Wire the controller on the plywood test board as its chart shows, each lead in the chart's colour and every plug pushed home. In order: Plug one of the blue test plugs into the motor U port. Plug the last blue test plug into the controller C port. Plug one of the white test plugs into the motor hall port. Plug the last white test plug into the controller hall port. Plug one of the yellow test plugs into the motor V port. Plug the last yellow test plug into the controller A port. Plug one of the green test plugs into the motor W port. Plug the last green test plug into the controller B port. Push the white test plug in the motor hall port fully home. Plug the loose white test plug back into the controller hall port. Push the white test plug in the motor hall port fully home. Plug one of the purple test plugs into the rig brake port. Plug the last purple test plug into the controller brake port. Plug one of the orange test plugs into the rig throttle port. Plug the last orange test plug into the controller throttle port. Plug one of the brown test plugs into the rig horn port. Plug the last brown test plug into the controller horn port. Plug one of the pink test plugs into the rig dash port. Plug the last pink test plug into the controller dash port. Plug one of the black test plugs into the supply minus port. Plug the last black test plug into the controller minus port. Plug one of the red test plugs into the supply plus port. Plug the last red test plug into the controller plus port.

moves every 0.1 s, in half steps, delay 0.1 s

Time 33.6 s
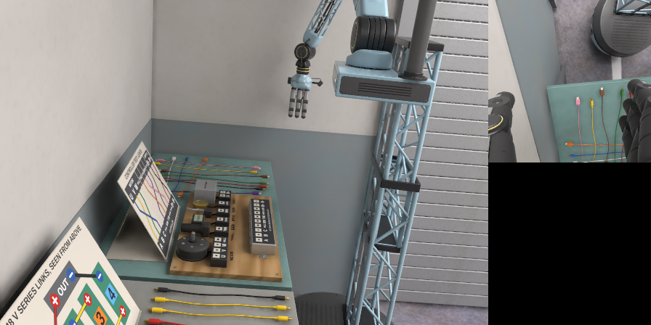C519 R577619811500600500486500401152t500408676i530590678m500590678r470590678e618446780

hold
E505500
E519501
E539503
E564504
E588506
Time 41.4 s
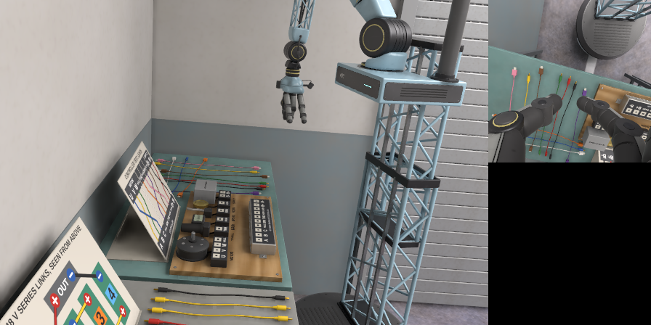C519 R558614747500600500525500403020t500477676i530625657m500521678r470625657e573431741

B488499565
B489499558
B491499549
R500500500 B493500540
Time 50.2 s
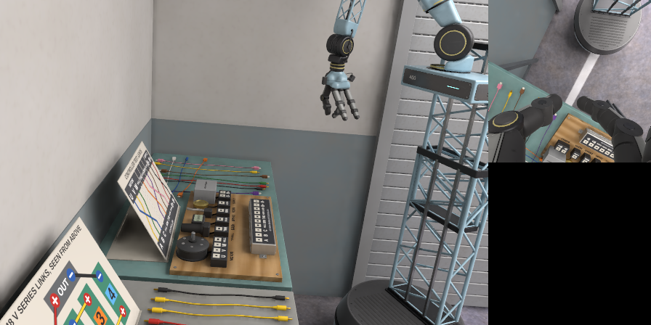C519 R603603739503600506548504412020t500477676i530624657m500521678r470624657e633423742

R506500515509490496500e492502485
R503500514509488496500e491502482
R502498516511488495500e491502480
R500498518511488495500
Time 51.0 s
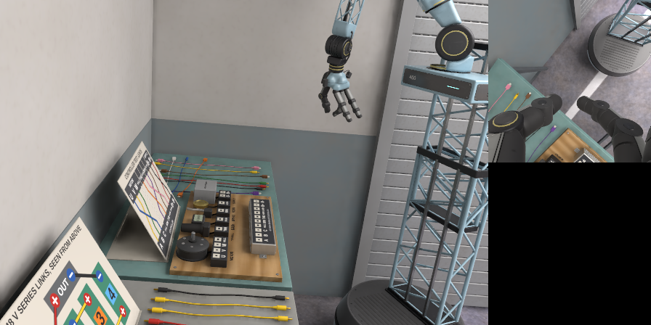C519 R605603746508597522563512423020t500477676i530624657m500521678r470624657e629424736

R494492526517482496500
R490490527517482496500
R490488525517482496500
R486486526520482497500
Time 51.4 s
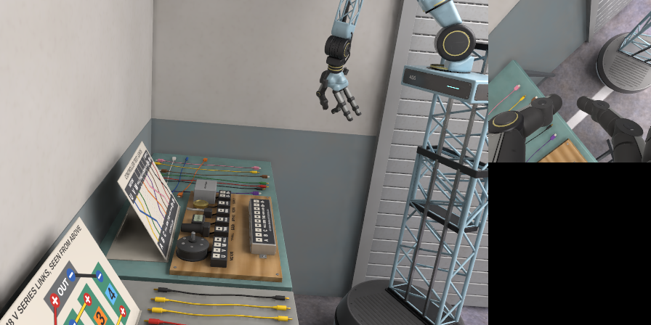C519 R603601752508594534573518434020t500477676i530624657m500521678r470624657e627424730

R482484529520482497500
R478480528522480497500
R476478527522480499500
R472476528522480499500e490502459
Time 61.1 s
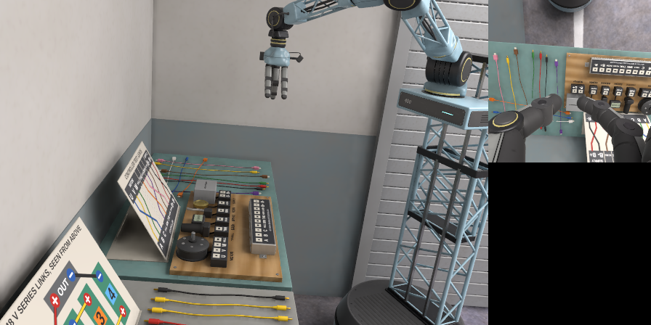C519 R537583707500600500501500400020t500477676i530624657m500521678r470624657e624479638

R500542500e501542498
R500538500e502540500
R500540500e502540500
R500544500e500542500
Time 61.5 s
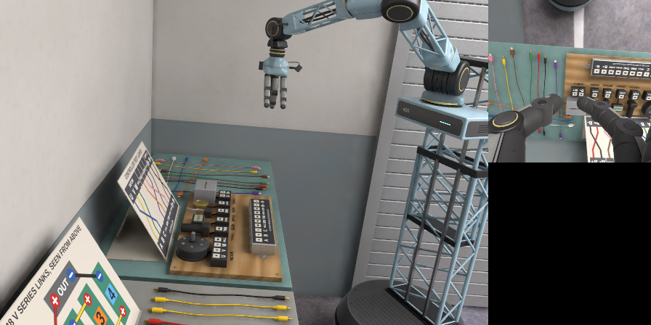C519 R537592707500600500501500400020t500477676i530624657m500521678r470624657e624488638

R500542500e500542500
R500540502e502542500
R500544502e502544500
R500544500e502544500
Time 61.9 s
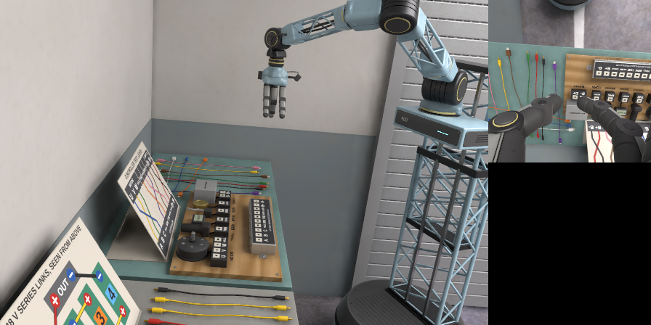C519 R537600707500600500501500400020t500477676i530624657m500521678r470624657e624497638

R500544500e502544500
R500544500e501544498
R500542500e500542498
R500538500e502538500
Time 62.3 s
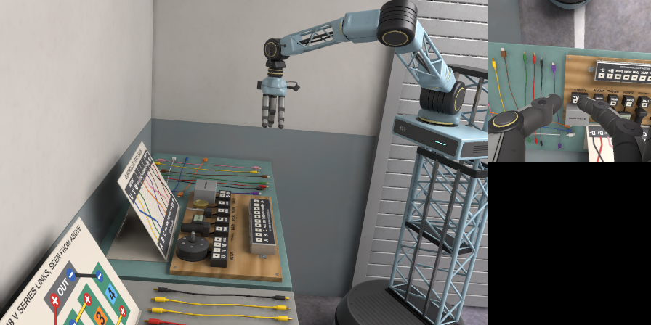C519 R537611707500600500501500400020t500477676i530624657m500521678r470624657e624507638

R500540500e502540500
R500540500e502542500
R500534500e504538499
R500524500e504530501
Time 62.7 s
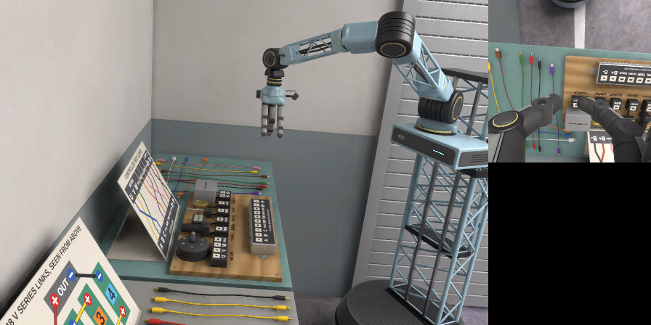C519 R537620707500600500501500400020t500477676i530624657m500521678r470624657e624516638

R500514502e502518500
hold
hold
hold
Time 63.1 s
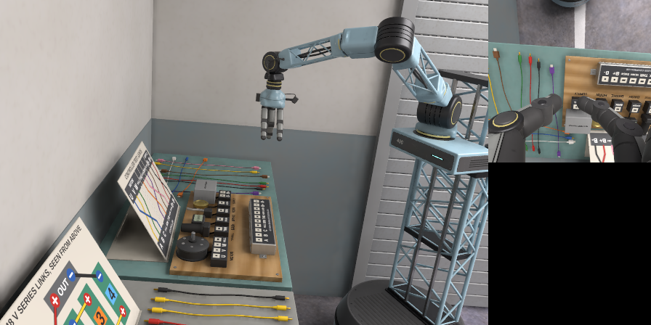C519 R537622707500600500502500400020t500477676i530624657m500521678r470624657e625520638

hold
Rt500496502m500504502
Rt500481506m500522506
Rt500457507m500547505
Rt500440501m500555500
Rt500447495m500549494
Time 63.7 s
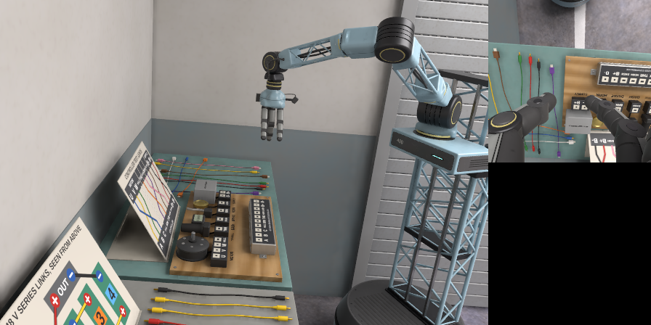C519 R537622707500600500501500400056t500462681i530624657m500541684r470624657e625520638

hold
Rt500482494m500514496
hold
Rt500496498
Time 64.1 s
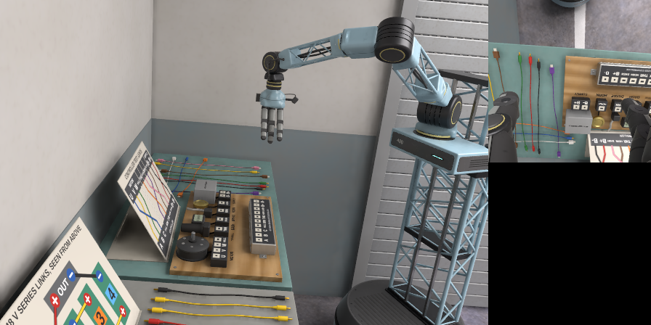C519 R537622707500600500501500400152t500411678i530624657m500589679r470624657e625520638

R504500509t500503499m500497500
R508500525t500507500m500493500
R511500534t500509499m500490499
R511500536t500510499m500490499
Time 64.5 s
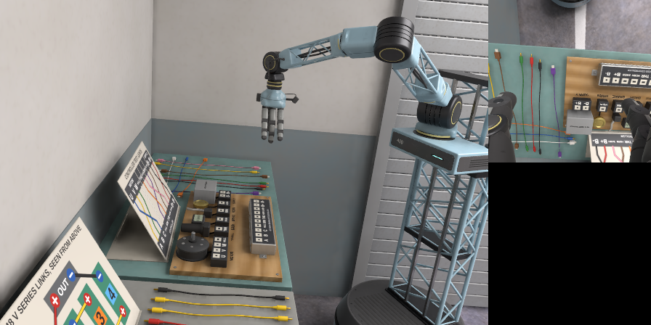C519 R538622709500600500501500400151t500411677i530624657m500586679r470624657e624520639

R508500525t500509499m500490499
Rt500508500m500490500
Rt500507500m500489500
Rt500507500m500489500
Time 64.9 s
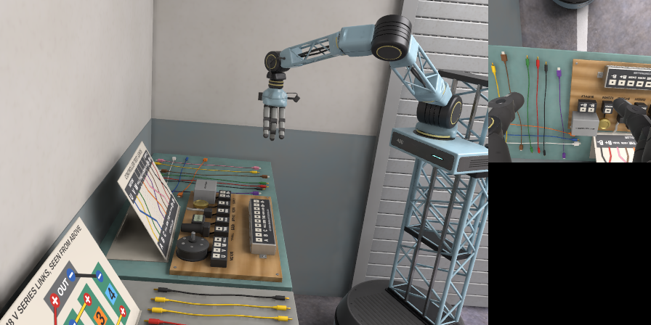C519 R540622714500600499502499400127t500422676i530624657m500573678r470624657e623519641

Rt500507499m500489500
Rt500507499m500489500
Rt500508499m500488500
R500500502t500508500m500488500
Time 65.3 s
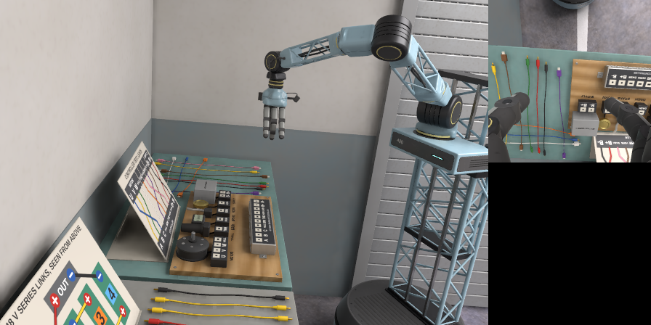C519 R540622714500600500502500400106t500430676i530624657m500560678r470624657e623519641

Rt500509500m500488497
Rt500509500m500488492
Rt500510500m500489487
Rt500510500m500490485
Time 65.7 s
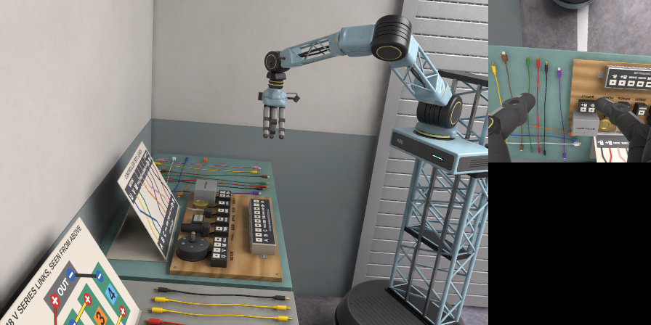C519 R540622714500600500502500400085t500438676i530624657m500547676r470624657e623519641

Rt500510500m500490490
Rt500510496m500490495
R499500504500498500500t500511490m500489498
R498502509500494500500t500511485m500494499
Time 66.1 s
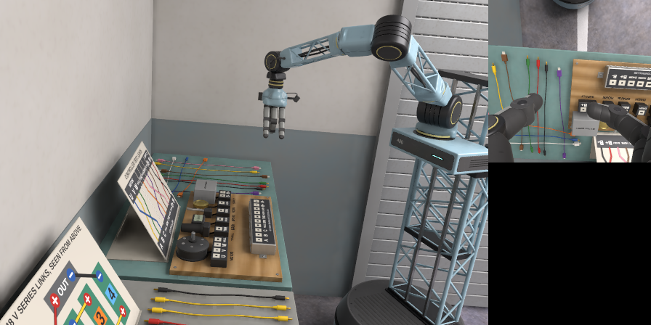C519 R540622714500600500501500400058t500450675i530624657m500531661r470624657e623519641

R495504514500492502500t500510486m500495500
R492508518500490502500t500510490m500496500e487510507
R491510523502488500500t500508495m500497500
R489510530502486500500t500507499
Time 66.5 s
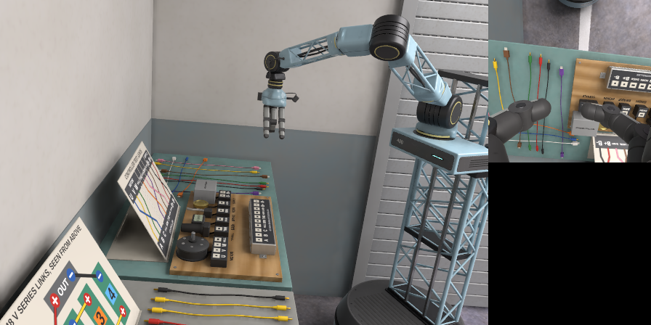C519 R539623717499600500507500400036t500465659i530624657m500524660r470624657e621520643

R488512536500482500500t500506501e474512521
R488514542500480500500t500506501e472516521
R486516545502478500500t500502500m500498499e471518524
R485518549500476502500t500503499i500498502m500494498r500498502e470516528
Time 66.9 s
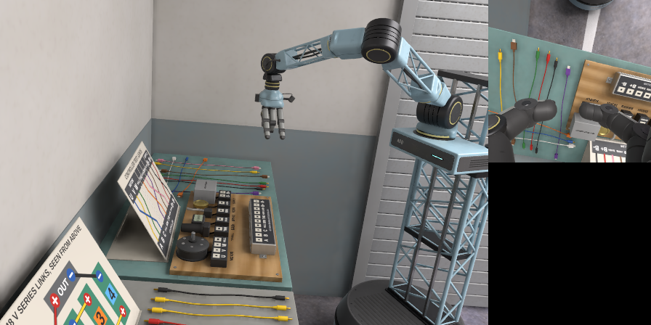C519 R536626725500600501520501402027t500472658i530624657m500522660r470624657e616523647

R487520555500474502500t500502500i500500499m500500501r500500499e466518531
R488522559502472500500t500502500i500500499m500498500r500499500e465520535
R486522561502470500500i500502498m500503501r500502498e466520537
R489524564500468502500i500505496r500505496e465522540
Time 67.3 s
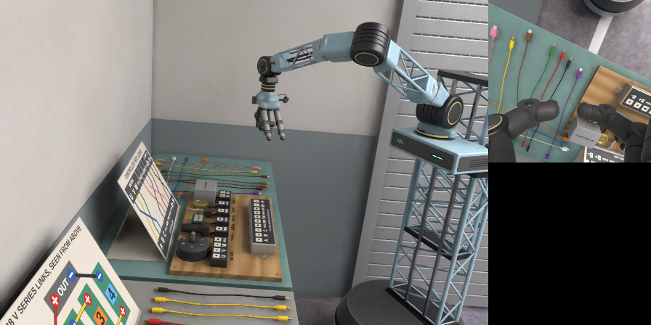C519 R533630736500600501539501408022t500475658i530621660m500520660r470621660e609527654

R491526570500468502500i500505496r500505496e465522544
R493526572500468500500e466522547
R495528571502468500500e466524547
R495530571502468500500e468524547
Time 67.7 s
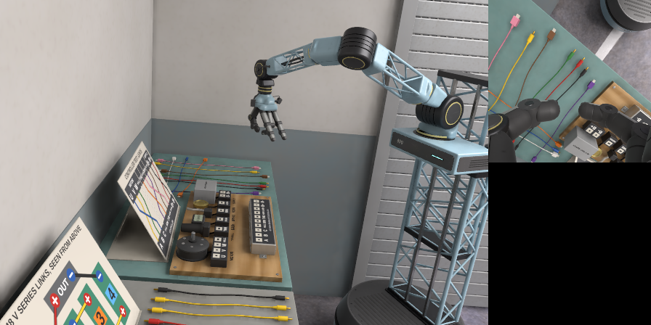C519 R531636751500600501560501420023t500475658i530624657m500522660r470624658e601532664

R497530573500468500500e469524551
R500528574500468502500e471524550
R503528571500468502500r500502498e474522552
R505528569500468500500e476522551
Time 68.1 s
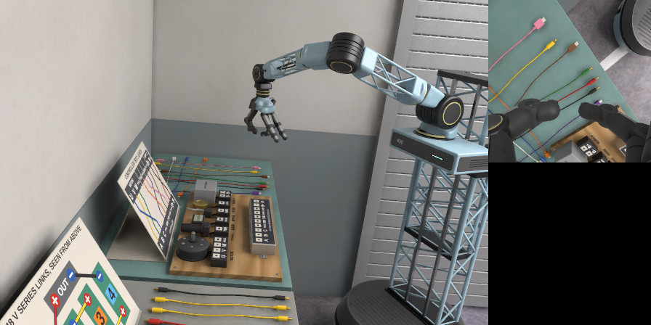C519 R531642767500600501578501437023t500475658i530623658m500522660r470623658e594537675

R507530568500470500500e478522551
R508530566500472500500e481522548
R509526562500472502500e483520548
R510524557500474502500e486518545
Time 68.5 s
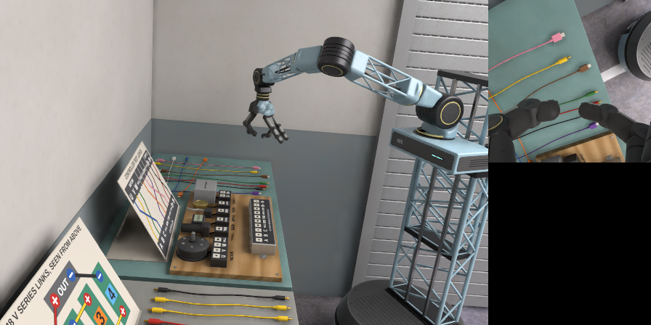C519 R532649781501600501590500457023t500475658i530623658m500522660r470623659e589542686

R511524553500476500500e488518542
R510522547500480500500e489516540
R509520543500482500500e490514535
R510518539500484500500e491514531
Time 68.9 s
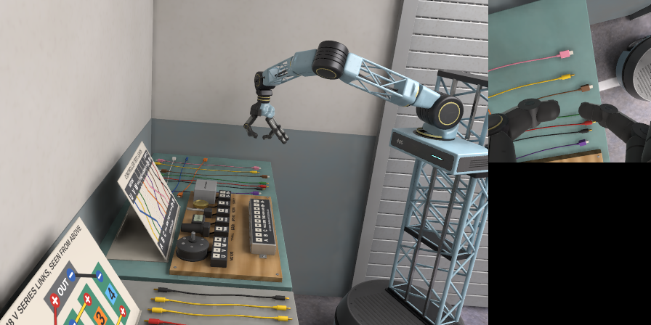C519 R534654793501600501597500474023t500475658i530623658m500522660r470623659e586546696

R510516533499486502500e494510526
R508512525500488502500
R507508519500490500500
R503504514500494500500
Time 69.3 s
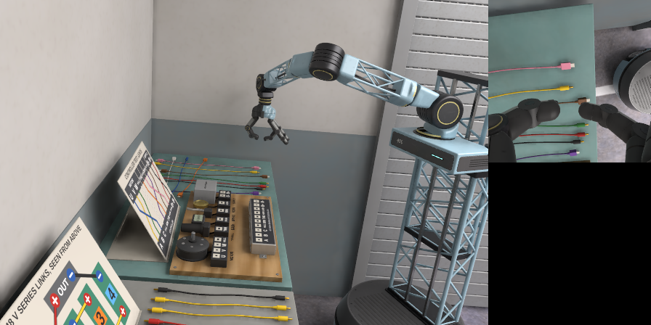C519 R536657800500600500599500485023t500475658i530623658m500522660r470623659e584549702

R502504510
hold
hold
hold
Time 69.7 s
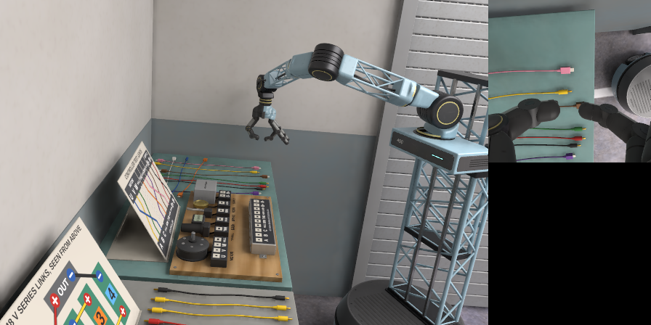C519 R537658802500600500599500488023t500475658i530623658m500522660r470623659e584549704

hold
R500498500500498500500
B505500500
B513500500
B524500500
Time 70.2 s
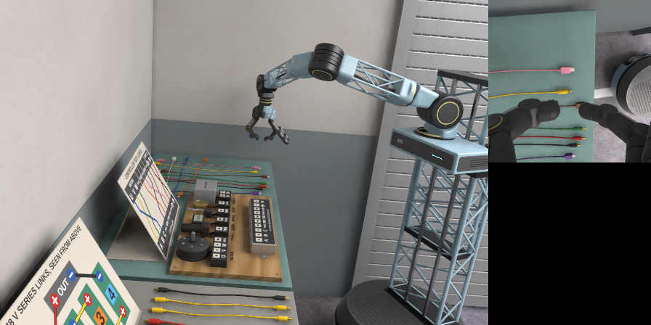C519 R536658802500600500599500489023t500475658i530623658m500522660r470623659e584549704

B533500500
B542500500
B550500501
B557500501
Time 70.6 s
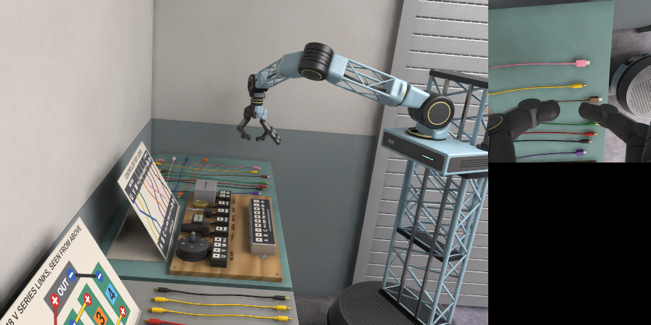C519 R524658797500600500599500489023t500475658i530623658m500522660r470623659e571549699

B562500500
B566500500
B568500500
B569500500
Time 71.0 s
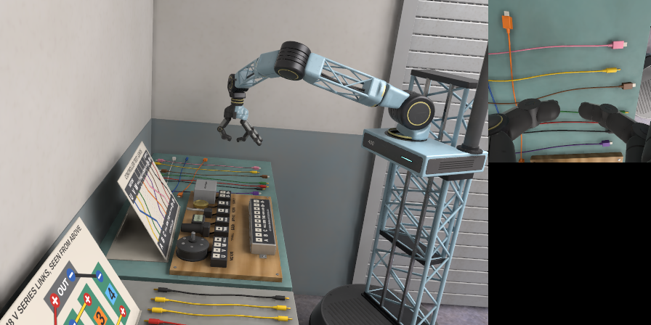C519 R500658786500600500599500489023t500475658i530623658m500522660r470623659e547549688

B569500500
B567500500
B564500500
R502500500 B559500500
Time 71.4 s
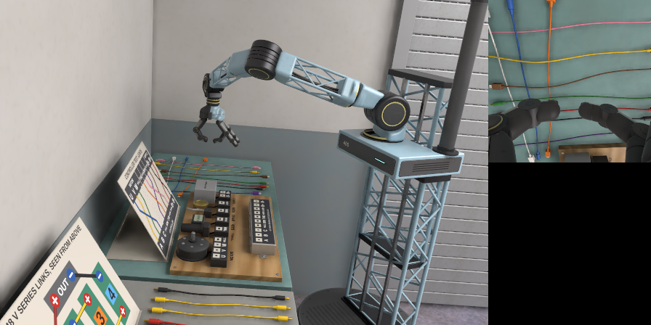C519 R473658775500600500599500489023t500475658i530623658m500522660r470623659e520549676

B552500499
B544500499
B536500500
B527500500
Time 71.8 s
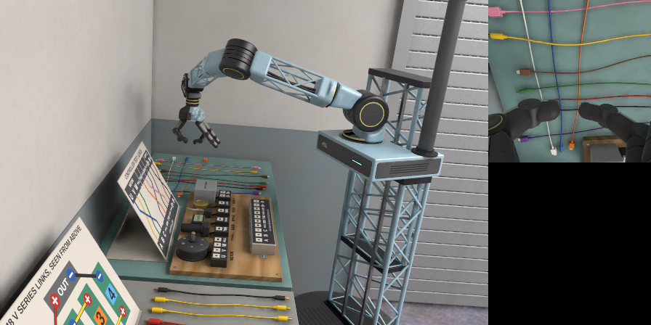C519 R452658766500600500599500489023t500475658i530623658m500522660r470623659e499549667

B517500500
hold
hold
hold
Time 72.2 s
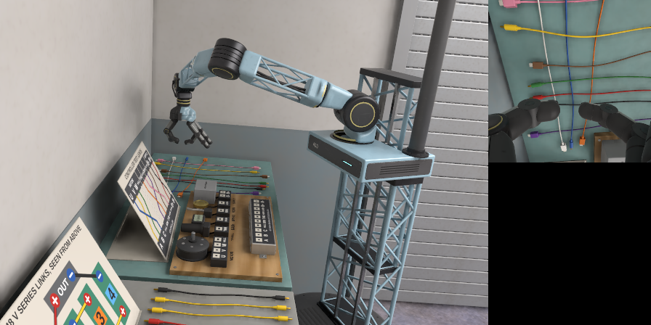C519 R444658762500600500599500489023t500475658i530623658m500522660r470623659e492549664

hold
hold
hold
R500504518502500500500
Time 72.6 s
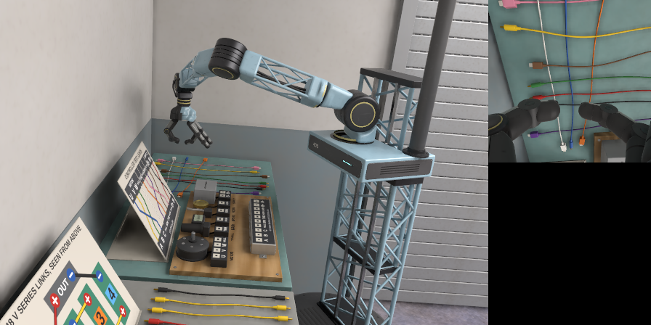C519 R445658763500600500599500489023t500475658i530623658m500522660r470623659e492549664

R500510539505498497500
R500516564509498494500
R500520581513498493500
R500524597515498492500
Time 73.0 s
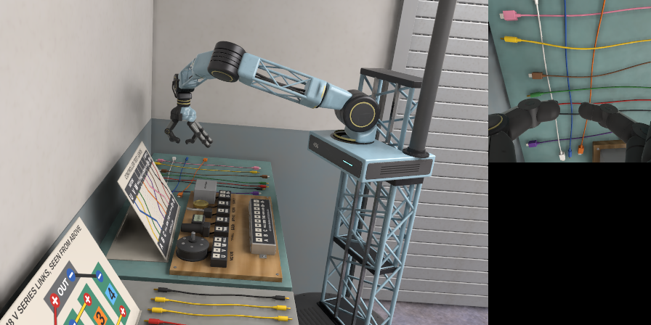C519 R445660771503600504599498489023t500475658i530623658m500522660r470623659e491553669

R498526606516498492500
R499526610516496492500
R501528609518496491500
R501530609519496493500
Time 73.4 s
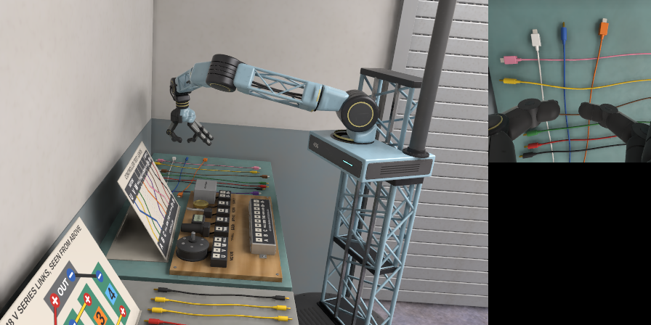C519 R445665793510599514599491491023t500475658i530623658m500522660r470623659e489566683

R499536603517496494500
R498546575513498495500
R500556541
R500552515504500501500
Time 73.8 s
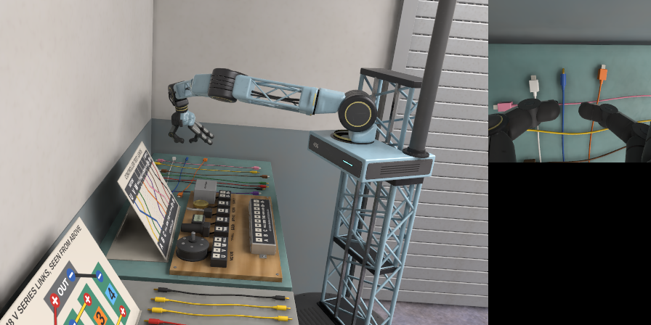C519 R445673814516596525599486492023t500475658i530623658m500522660r470623659e490580698

R499540504
R500522500
hold
hold
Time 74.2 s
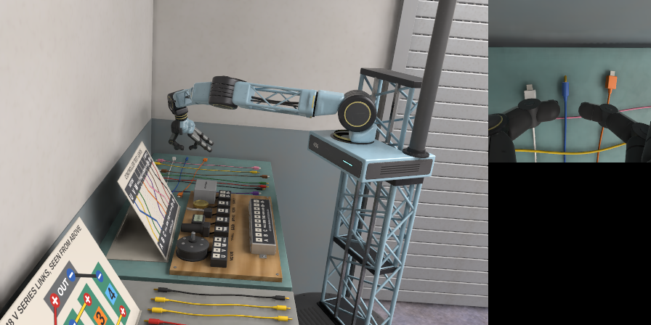C519 R445682816516595526599486492023t500475658i530623658m500522660r470623659e490586701

hold
hold
hold
R500500498
R497500497
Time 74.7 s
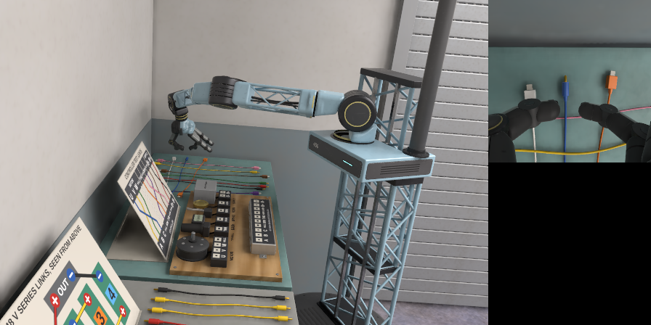C519 R445682816515595526599486492023t500475658i530623658m500522660r470623659e490585700

hold
hold
R502498500
hold
R501506506
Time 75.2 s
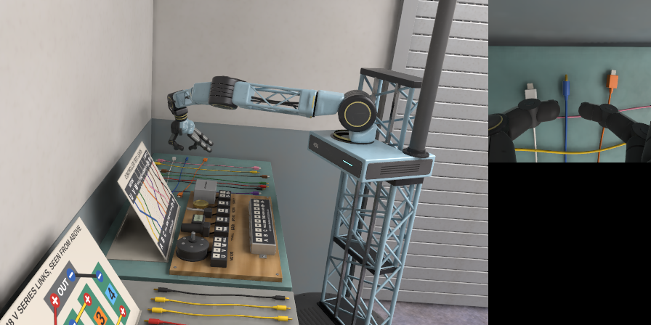C519 R445682815515595526599486492023t500475658i530623658m500522660r470623659e490585700

R502520518
R506534533
R509544543
R507548537
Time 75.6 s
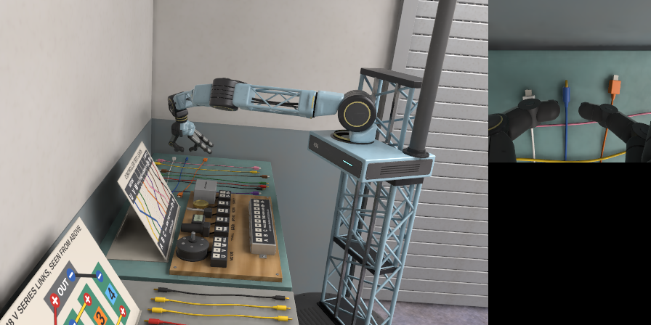C519 R445686819516595526599486492023t500475658i530623658m500522660r470623659e491589704

R503542522
R502528508
hold
hold
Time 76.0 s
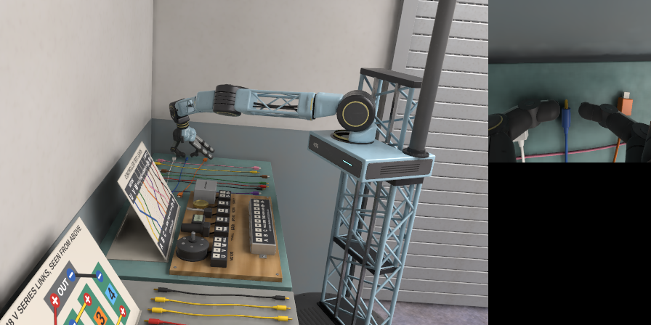C519 R446694824516595526599486492023t500475658i530623658m500522660r470623659e494595712

R500500500
hold
R500502500
R500506500500500502500
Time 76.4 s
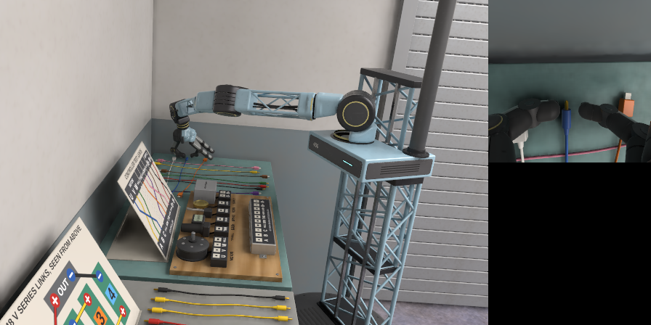C519 R446695825515595526599486492023t500475658i530623658m500522660r470623659e494595712

R500510500
R500508500
R500506500
R500500500
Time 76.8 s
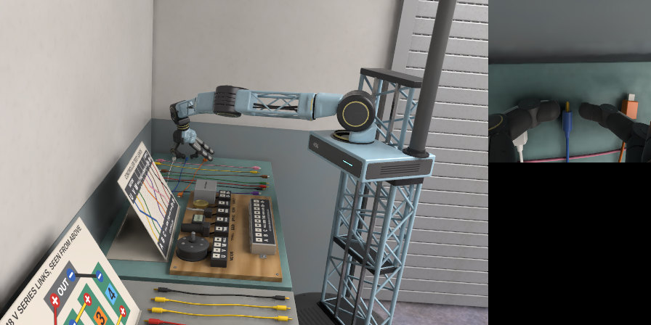C519 R446697825514595527599487492023t500476657i530623658m500522660r470623659e494596712

Rt500500501
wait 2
Rt500500501
hold
R499500496
R498500484501500498500
R498500476
